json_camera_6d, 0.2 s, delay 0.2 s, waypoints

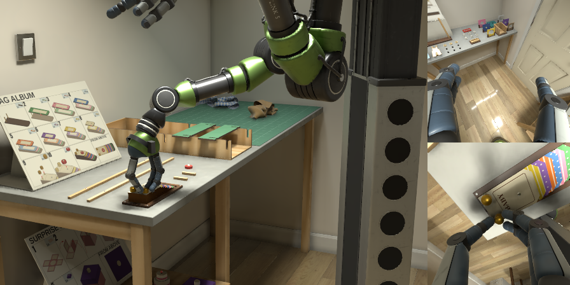R -185 119 1598, 1 97 24, 76 -17 63, 13, tips 0 -16 146, 12 14 147, -12 14 146. L -141 -215 984, -73 64 -23, -47 -22 85, 126, tips 0 75 145, 12 -74 147, -12 -74 147. Base. Camera 547, 0 -97 -24
{"right": {"position": [-0.185, 0.119, 1.598], "rotation": [-0.652, -0.176, 0.738, 0.759, -0.165, 0.630], "gripper": 0.013, "thumb": [0.000, -0.016, 0.146], "index": [0.012, 0.014, 0.147], "middle": [-0.012, 0.014, 0.146]}, "left": {"position": [-0.141, -0.215, 0.984], "rotation": [-0.498, -0.733, -0.464, -0.470, -0.221, 0.855], "gripper": 0.126, "thumb": [0.000, 0.075, 0.145], "index": [0.012, -0.074, 0.147], "middle": [-0.012, -0.074, 0.147]}, "base": [0.000, 0.000, 0.000]}

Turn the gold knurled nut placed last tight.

{"right": {"position": [-0.185, 0.111, 1.595], "rotation": [-0.997, 0.024, -0.075, -0.078, -0.230, 0.970], "gripper": 0.016, "thumb": [0.000, -0.017, 0.146], "index": [0.012, 0.016, 0.147], "middle": [-0.012, 0.015, 0.146]}, "left": {"position": [-0.141, -0.216, 0.985], "rotation": [-0.501, -0.728, -0.468, -0.470, -0.225, 0.854], "gripper": 0.126, "thumb": [0.000, 0.075, 0.145], "index": [0.012, -0.074, 0.147], "middle": [-0.012, -0.074, 0.147]}, "base": [0.000, 0.000, 0.000]}
